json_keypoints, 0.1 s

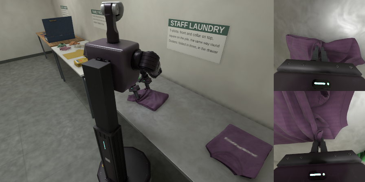R 567 58 856, 20 -10 -98, 10 99 -8, 6. L 364 54 852, -7 -41 -91, 16 90 -42, 7. Base. Camera -641 -612 1693, 70 47 -54, 53 -84 -4
{"right": {"points": [543.1, 70.4, 973.2, 565.4, 45.1, 857.3, 568.1, 71.0, 855.1]}, "left": {"points": [372.9, 103.7, 960.9, 366.5, 66.1, 846.4, 362.3, 42.4, 857.5]}, "base": [0.0, 0.0, 0.000]}

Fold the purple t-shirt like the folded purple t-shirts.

{"right": {"points": [541.5, 72.8, 975.0, 564.0, 37.3, 859.5, 569.4, 90.1, 856.5]}, "left": {"points": [374.3, 112.5, 961.2, 370.0, 87.6, 840.7, 361.3, 37.9, 864.0]}, "base": [0.0, 0.0, 0.001]}
